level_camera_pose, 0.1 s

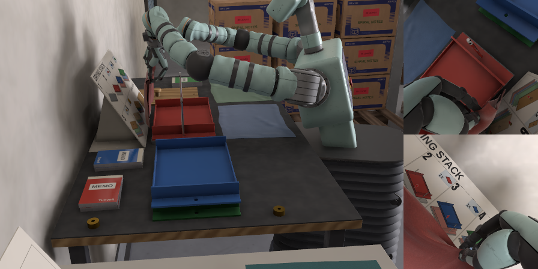R -210 410 1652, -34 94 -3, -94 -34 -6, 0, tips 14 39 103, 17 47 106, 2 43 103. L -198 411 1480, -64 77 -4, -77 -64 -4, 0, tips 14 -43 100, 20 -49 105, 4 -47 104. Base. Camera 1444, -1 39 92, 100 3 0
R448602663466594497406466494000t500500500i500500500m500500500 L451603620436577496423436496000t500500500i500500500m500500500 B500500500

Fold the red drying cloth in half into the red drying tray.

R446605663465594497406465494000t503526485i499477489m501494497 L450605620436577496424436496000t503482489i496519491m500509496
